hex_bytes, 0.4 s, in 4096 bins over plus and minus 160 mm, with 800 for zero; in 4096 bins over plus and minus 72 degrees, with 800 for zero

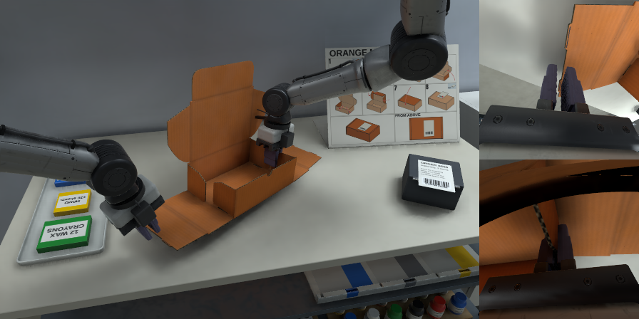R 86 549 846, -9 99 -10, 66 13 74, 2. L -184 506 538, 19 96 20, 69 -27 67, 10. Base. Camera 587, 0 54 84, 100 1 0

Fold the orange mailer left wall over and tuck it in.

7FF8077FE8297FE802FEA7F875696C57482A79A76E800800800
